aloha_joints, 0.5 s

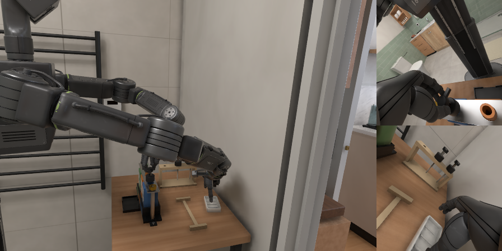R joints 74 24 -104 52 128 -35 -65, 632 -106 56, 8 2 -100, 38 92 5, 81, tips 13 -10 103, 20 89 104, 5 90 105, -8 34 55, -18 33 50. L joints 87 8 -103 77 129 -75 -93, 408 -63 172, -2 1 -100, 89 45 -2, 15, tips 14 -24 105, 20 -53 106, 5 -52 105, -9 -36 47, -18 -35 43. Torso joints 785. Base. Camera 156 -821 517, 45 86 -23, 89 -45 4
[1.513, 0.136, -1.805, 1.350, 2.250, -1.317, -1.623, 0.19, 0.014, -0.024, 0.105, 0.020, -0.053, 0.106, 0.005, -0.052, 0.105, -0.009, -0.036, 0.047, -0.018, -0.035, 0.043, 1.285, 0.421, -1.824, 0.915, 2.241, -0.607, -1.127, 1.00, 0.013, -0.010, 0.103, 0.020, 0.089, 0.104, 0.005, 0.090, 0.105, -0.008, 0.034, 0.055, -0.018, 0.033, 0.050, 0.785, 0.000, 0.000, 0.000]

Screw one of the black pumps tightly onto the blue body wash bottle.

[1.637, -0.017, -1.996, 1.240, 2.434, -1.386, -1.928, 0.43, 0.013, -0.014, 0.105, 0.020, -0.066, 0.105, 0.005, -0.064, 0.106, -0.009, -0.036, 0.050, -0.018, -0.035, 0.045, 1.298, 0.422, -1.848, 0.921, 2.265, -0.599, -1.134, 1.00, 0.013, -0.010, 0.103, 0.020, 0.090, 0.104, 0.005, 0.090, 0.105, -0.008, 0.034, 0.055, -0.017, 0.033, 0.050, 0.784, 0.000, 0.000, 0.000]
